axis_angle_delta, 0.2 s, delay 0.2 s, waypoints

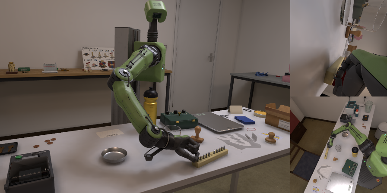R 406 -561 772, 89 -11 -44, 12 99 -1, 0, tips 18 37 106, 19 54 108, 6 44 67, -10 42 60. Base. Camera 403 -1352 1196, -27 93 -24, 96 28 4

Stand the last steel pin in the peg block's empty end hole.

position: 0.0 0.0 0.0; rotation: -0.21 0.07 0.98 0.4; thumb: 0.0 -0.3 0.0; index: 0.0 0.3 0.0; middle: 0.0 0.0 0.0; ring: 0.0 0.0 -0.1
base: 0.0 0.0 0.0
